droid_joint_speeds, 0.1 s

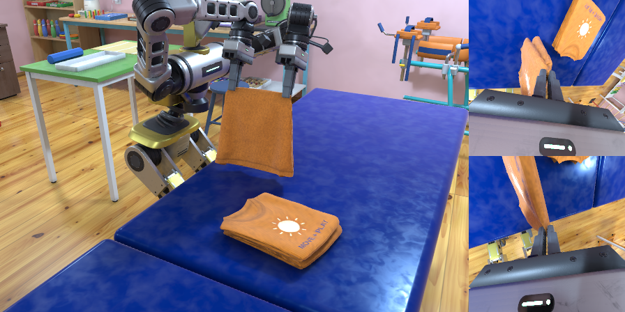R joints 150 30 -111 117 -48 102 68, 293 -162 267, 3 -38 -93, 8 -92 38, 5. L joints 111 -5 -81 57 112 -86 -108, 456 -147 267, 3 -38 -93, 8 -92 38, 6. Torso joints 230. Base. Camera 924 -1173 615, -48 77 -43, 85 52 -1

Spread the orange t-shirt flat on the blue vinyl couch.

[-0.07, -0.09, -0.04, 0.12, -0.03, -0.16, 0.19, 0.95, -0.13, 0.09, -0.02, 0.19, -0.06, 0.09, -0.03, 0.95, 0.000, 0.000, 0.000, 0.00]
